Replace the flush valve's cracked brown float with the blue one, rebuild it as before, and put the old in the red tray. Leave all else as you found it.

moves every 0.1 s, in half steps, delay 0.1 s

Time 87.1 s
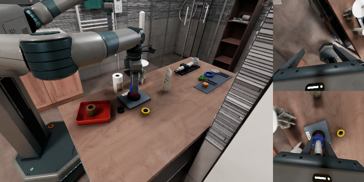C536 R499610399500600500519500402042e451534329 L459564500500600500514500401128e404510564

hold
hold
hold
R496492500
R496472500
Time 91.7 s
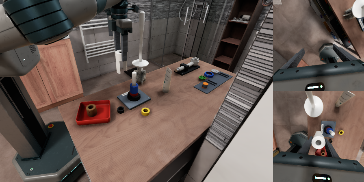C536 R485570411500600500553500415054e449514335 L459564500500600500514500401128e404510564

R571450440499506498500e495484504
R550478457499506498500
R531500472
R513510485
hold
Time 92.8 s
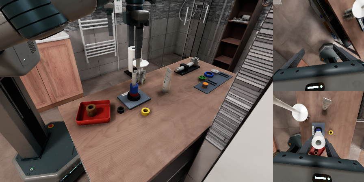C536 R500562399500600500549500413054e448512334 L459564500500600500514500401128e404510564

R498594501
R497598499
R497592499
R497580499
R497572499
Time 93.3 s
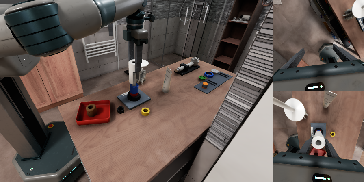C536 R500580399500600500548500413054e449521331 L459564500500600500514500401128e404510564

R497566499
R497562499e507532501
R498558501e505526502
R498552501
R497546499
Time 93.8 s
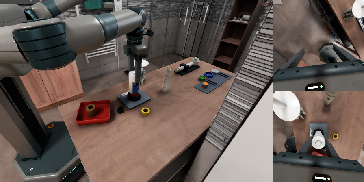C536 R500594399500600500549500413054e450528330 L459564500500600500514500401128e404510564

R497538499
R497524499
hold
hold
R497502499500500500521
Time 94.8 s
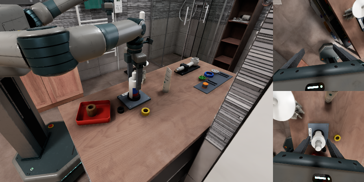C536 R500602399500600500549500413075e451532329 L459564500500600500514500401128e404510564

R499448498500500500491
R502414495500504500500
R507392486500508500500
R516394464500512500500
R528414438500512500500
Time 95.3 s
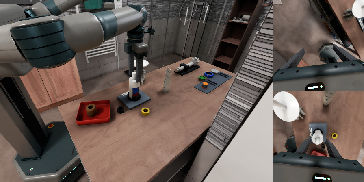C536 R501588398500600500546500411066e450527330 L459564500500600500514500401128e404510564

R544452411500514500500
R556486392500516500500e486500471
R556528392500518500500e490518469
R548562405500518500500
R532596432499518498500
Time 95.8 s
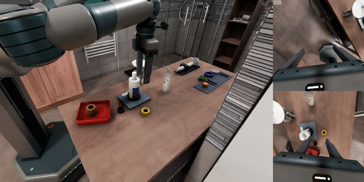C536 R510583380499600501537501407066e447523324 L459564500500600500514500401128e404510564

R520620458499516498500
R509632481499516498500
R502630495499516498500
R499612498499514498500
R497586499499512498500
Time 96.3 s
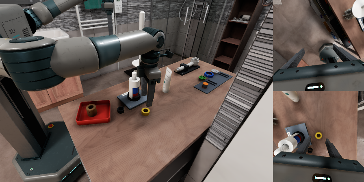C536 R514609373500600500525500403066e447537320 L459564500500600500514500401128e404509564

R497550499
hold
hold
hold
hold
R498516501
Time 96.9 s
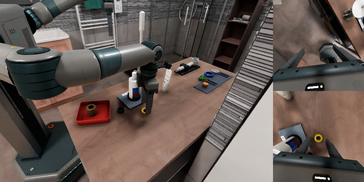C536 R514616373500600500522500402066e447541320 L459564500500600500514500401128e404509564

R499532503
R499542503e509520514
R499540503e505514511
R498526501e507512510
R497514499e503512505
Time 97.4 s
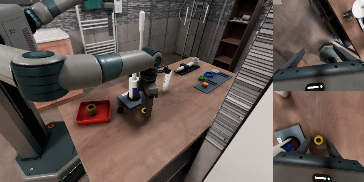C536 R514623373500600500522500402066e447543321 L459565500500600500514500401128e404509564

Re503506505
R497500499500500500469
hold
hold
hold
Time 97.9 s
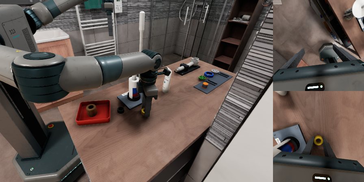C536 R514624373500600500522500402038e447544321 L459564500500600500514500401128e404510564

R498494501
R498474501500498500500
R498446501500496500500
R498410501500492500500
R496380502500486500500
R490364511500482500500
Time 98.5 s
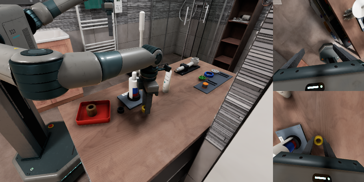C536 R514617373500600500523500403038e447541320 L459564500500600500514500401128e404510564

R483360526500480500500
R472368548500480500500e503432525
R460380570500480500500
R449398590500480500500
R443414600498482501500
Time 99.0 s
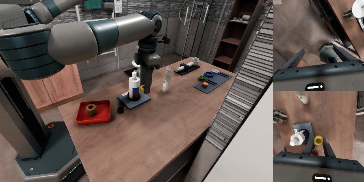C536 R511591379500600500536500407038e447528322 L459564500500600500514500401128e404510564

R443432595499482503500
R450450583501486502500
R464478559501488502500
R478500537
R488512517
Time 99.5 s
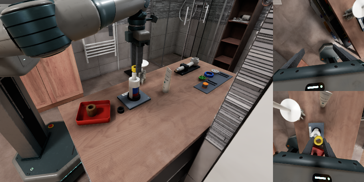C536 R501578397500600500546500411038e449520330 L459564500500600500514500401128e404510564

hold
hold
hold
hold
R496514500
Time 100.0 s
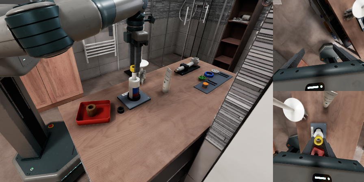C536 R500580399500600500548500412038e449521331 L459564500500600500514500401128e404510564

R496530500
R497550499500498500500
R497558499
R499556498
R497546499
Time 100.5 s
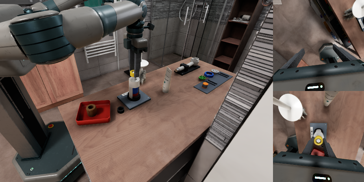C536 R500587399499600500548500413038e450524331 L459564500500600500514500401128e404510564

R497530499
hold
hold
hold
R497502499500500500521
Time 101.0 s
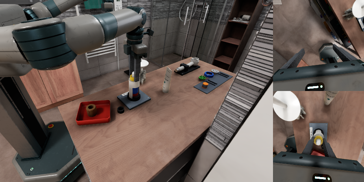C536 R500592399500600500549500413038e450528330 L459564500500600500514500401128e404510564

hold
hold
hold
R497486499e501490506
R497466499e499478507
R496450495
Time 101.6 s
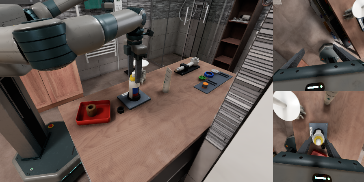C536 R500592399500600500549500413059e450528330 L459564500500600500514500401128e404510564

R490446487
R479466474
R469494457
R458526438500498500500
R448552423
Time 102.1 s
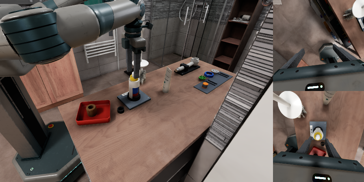C536 R497585396500600500549500413059e448523327 L459564500500600500514500401128e404509564

R443570416500496500500
R443584416
R450596426
R460606443500498500500e471554447
R471602463e483550468
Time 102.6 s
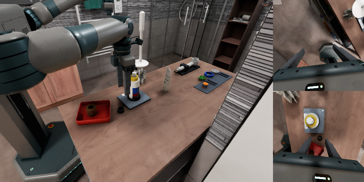C536 R487599380500600500550500414059e440532309 L459564500500600500514500401128e404509564

R484586481501498502500e494536487
R491558491500498500500e497526495
R496532497
hold
R498500501
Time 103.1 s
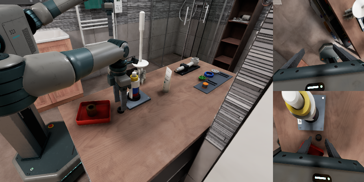C536 R484616375500600500551500414059e437539305 L459565500500600500514500401128e404510564

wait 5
R498496501
hold
hold
R501514502
R501532502
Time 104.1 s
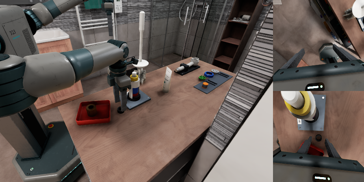C536 R484616375500600500551500414059e437539305 L459564500500600500514500401128e404510564

R500544500
R498542501
R497530499
hold
hold
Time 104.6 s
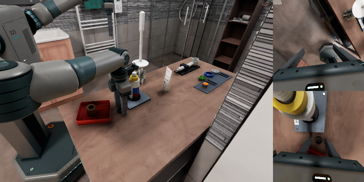C536 R484623375500600500551500414059e438542305 L459564500500600500514500401128e404510564

R496498502500500500461
R496498502
hold
hold
R498494501
R498474501500498500500
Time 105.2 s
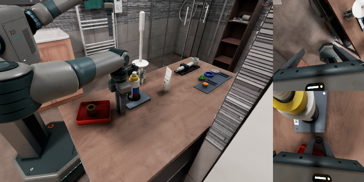C536 R484624376500600500551500414033e438543305 L459564500500600500514500401128e404510564

R501446502
R505410511500494500500
R512382521500490500500e513446523
R522368538500488500500e524438542
R531366552500486500500e531434556
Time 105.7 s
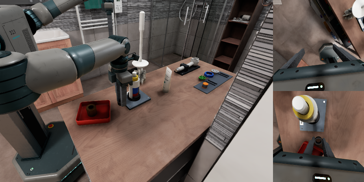C536 R486609377500600500555500416033e438538306 L459564500500600500514500401128e404510564

R539372565500486500500e538440573
R545378572500486500500e539438583
R546384575500486500500
R545392574500488500500
R539416564499490498500
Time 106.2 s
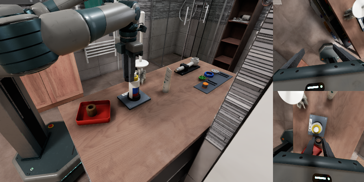C536 R494585391499600500562501422033e445525319 L459565500500600500514500401128e404510564

R530444550499492498500
R520486533499494498500
R511516519
R503524507500496500500
hold
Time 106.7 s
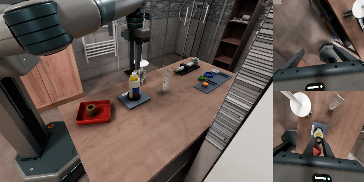C536 R500578399500600500566500425033e449520331 L459564500500600500514500401128e404510564

hold
R497498499502500499500
hold
hold
R497514499
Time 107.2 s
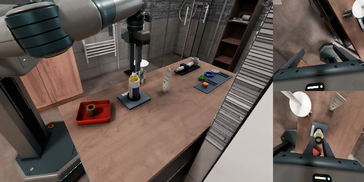C536 R500579399500600500567500426033e449521331 L459564500500600500514500401128e404510564

R497528499
R496538497
R497538499500508500500
R497526499500546500500
R497514499500590500500e503498505
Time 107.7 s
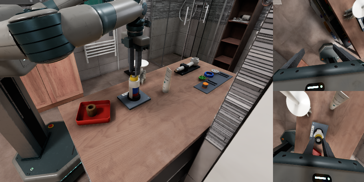C536 R500585399500600501565501424033e450524330 L459564500500600500514500401128e404510564

R499506498500624500500e501488506
R499506498500640500500
R497506499500646500500
R497506499500648500500
R497506499500650500500
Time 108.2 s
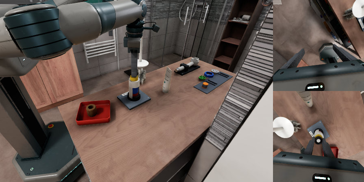C536 R500586399500600501485501401033e449522330 L459564500500600500514500401128e404510564

R497506499500650500500e499484507
R497506499498648501500
R497506499498648501500
R497506499500648500500
R498506501500648500500
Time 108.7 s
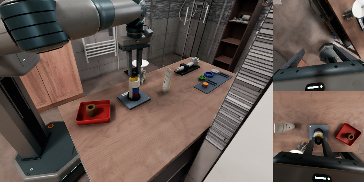C536 R500586399500600500408500462033e448519331 L459564500500600500514500401128e404510564

R500506500500648500500e498482510
R500506500500648500500
R500506500500650500500
R500506500500650500500
R500506500500650500500
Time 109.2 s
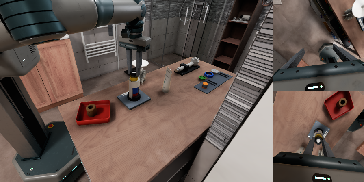C536 R499586399500600500420500559033e448515332 L459564500500600500514500401128e404510564

R500506500500648500500e497476512
R502506499500648500500
R502506499500648500500
R502506499500648500500
R501506497500648500500
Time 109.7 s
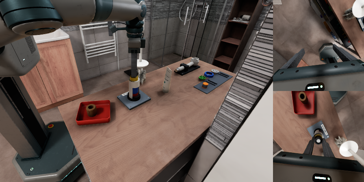C536 R499586399500600500509500600033e447510333 L458564500500600500514500401128e404510564

R501506497499650498500
R501506497499650498500e495472518
R501506497499650498500
R501506497499648498500
R501506497500648500500
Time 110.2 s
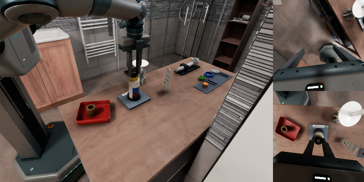C536 R500586400500600500590500543033e445504335 L459564500500600500514500401128e404510564

R500506496500640500500
R500506496500604500500
hold
hold
hold
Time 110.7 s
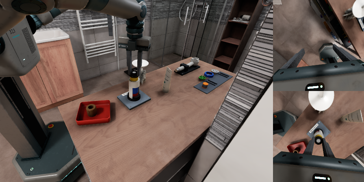C536 R500586400500600501596500471033e444500337 L459564500500600500514500401128e404510564

hold
hold
R498504496498502501513
hold
hold
hold
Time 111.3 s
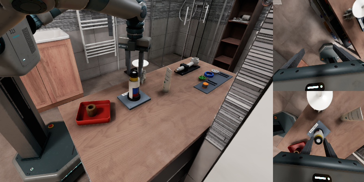C536 R500587399499600500595501469046e444500338 L459564500500600500514500401128e404510564

R497496499499476498500
R497496499501434497500
R497496499500394500500e510524493
R497496499500372500500
R498496501500364500500
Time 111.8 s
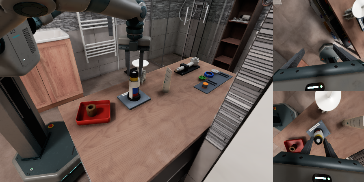C536 R500587399500600500600500495046e444501337 L459564500500600500514500401128e404510564

R498496501500362500500
R497496499500360500500
R497496499500360500500e509528496
R497498499500360500500
R497498499500360500500
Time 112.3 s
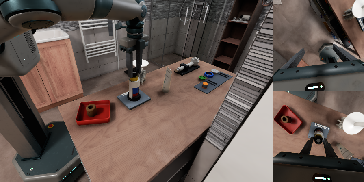C536 R500586399500600500561500579046e446507334 L459564500500600500514500401128e404509564

R497500499500360500500
R497498499500360500500
R499498498500360500500e508524498
R498498501500360500500
R498498501500360500500
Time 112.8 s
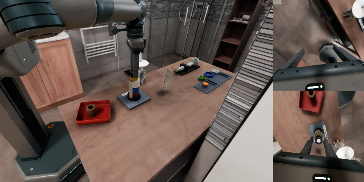C536 R500586399500600500468500595046e447512332 L459564500500600500514500401128e404510564

R498498501500360500500
R497500499501360502500
R499498498500360500500e507520501
R497500499500360500500
R497498499500360500500
